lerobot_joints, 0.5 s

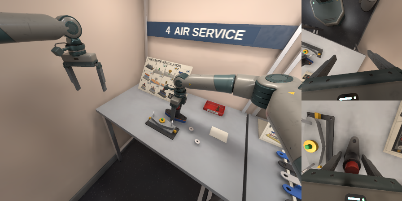R joints 95 23 -107 81 -83 76 -1, 691 -123 869, 0 0 -100, 85 -53 0, 82. L joints 130 46 -122 93 117 -88 38, 611 344 1112, 0 0 -100, 0 100 0, 128. Torso joints 664. Base. Camera 144 7 1403, 79 5 -60, 7 -100 0
{"right_j1.pos": 95.1, "right_j2.pos": 23.0, "right_j3.pos": -106.6, "right_j4.pos": 80.8, "right_j5.pos": -83.1, "right_j6.pos": 76.3, "right_j7.pos": -1.5, "right_grip.pos": 64, "left_j1.pos": 130.4, "left_j2.pos": 46.1, "left_j3.pos": -122.4, "left_j4.pos": 92.8, "left_j5.pos": 116.6, "left_j6.pos": -87.8, "left_j7.pos": 38.4, "left_grip.pos": 100, "t1.pos": 663.7, "forward.pos": 0.0, "left.pos": 0.0, "turn_left.pos": 0.0}

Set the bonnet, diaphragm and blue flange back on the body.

{"right_j1.pos": 94.9, "right_j2.pos": 23.1, "right_j3.pos": -106.6, "right_j4.pos": 80.9, "right_j5.pos": -83.3, "right_j6.pos": 76.1, "right_j7.pos": -1.9, "right_grip.pos": 33, "left_j1.pos": 130.4, "left_j2.pos": 46.1, "left_j3.pos": -122.4, "left_j4.pos": 92.8, "left_j5.pos": 116.6, "left_j6.pos": -87.8, "left_j7.pos": 38.3, "left_grip.pos": 100, "t1.pos": 663.6, "forward.pos": 0.0, "left.pos": 0.0, "turn_left.pos": 0.0}
